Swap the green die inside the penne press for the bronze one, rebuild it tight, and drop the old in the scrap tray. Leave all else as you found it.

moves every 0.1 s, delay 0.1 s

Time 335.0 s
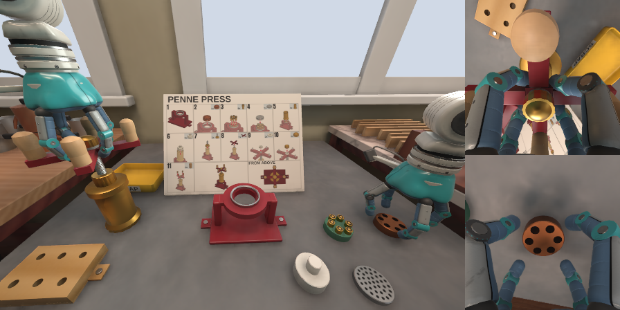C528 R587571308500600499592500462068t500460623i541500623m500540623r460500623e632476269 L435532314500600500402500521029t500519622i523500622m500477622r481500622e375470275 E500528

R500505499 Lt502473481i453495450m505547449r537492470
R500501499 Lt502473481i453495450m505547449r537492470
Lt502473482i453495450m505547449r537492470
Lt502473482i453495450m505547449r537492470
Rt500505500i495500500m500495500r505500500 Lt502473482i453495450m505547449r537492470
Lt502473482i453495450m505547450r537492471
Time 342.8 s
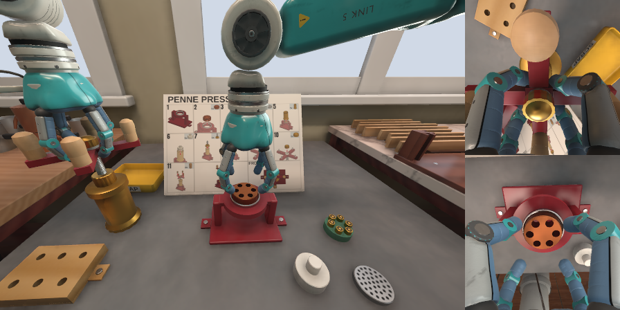C528 R507546312499600500571500430063t500462623i538500623m500538623r462500623e575475299 L435532314500600500402500521029t500519622i523500622m500477622r481500621e375471275 E500528

Lt502473482i453495450m505547449r537492470
R500498499i501500501 Lt502473482i453495450m505547449r537492470
Rt500495501i507500501m500505501r491500502 Lt502473482i453495450m505547449r537492470
Rt500484503i522500502m500516503r473500501 Lt502473482i453495450m505547449r537492470
Rt500473501i541500495m500527501r460500496 Lt502473482i453495450m505547449r537492470
Rt500475499i543500490m500528498r454500486 Lt502473481i453495450m505547449r537492470
Rt500481497i531500489m500520497 Lt502473481i453495450m505547449r537492470
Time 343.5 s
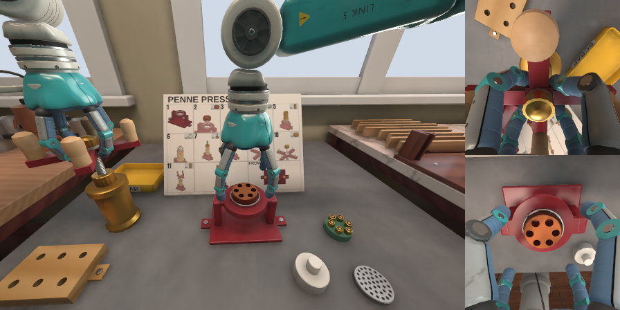C528 R507546312499600500571500430103t500441626i568500624m500558626r431500623e575475299 L435532314500600500402500521029t500519622i523500622m500477622r481500621e375471275 E500528

Ri517500491r484500490 Lt502473482i453495450m505547449r537492470
Ri509500493r492500493 Lt502473482i453495450m505547449r537492470
Ri507500494 Lt502473482i453495450m505547449r537492470
R502498499t500504500m500496500 Lt502473482i453495450m505547449r537492470
R509495497t500513500m500488500 Lt502473482i453495450m505547449r537492470
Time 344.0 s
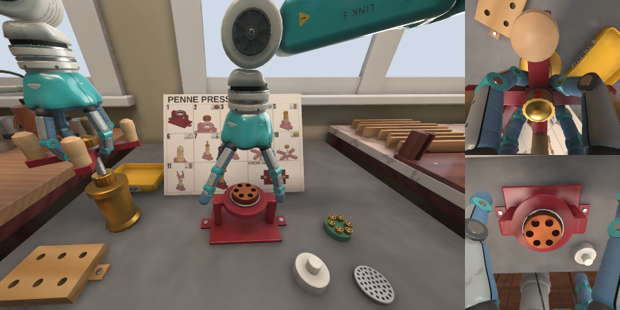C528 R507546312499600500571500430126t500427623i594500610m500572623r405500609e575475299 L435532314500600500402500521029t500519622i523500622m500477622r481500621e375471275 E500528

R518492495500503500500m500488500 Lt502473482i453495450m505547449r537492470
R531493493500517500500t500510500m500489500 Lt502473481i453495450m505547449r537492470
R542497491500533500500t500506500m500489500 Lt502473482i453495450m505547449r537492470
R547499490501544500500t500505500m500489500 Lt502473482i453495450m505547449r537492470
R548499490501549500500t500505500m500489500 Lt502473482i453495450m505547449r537492470
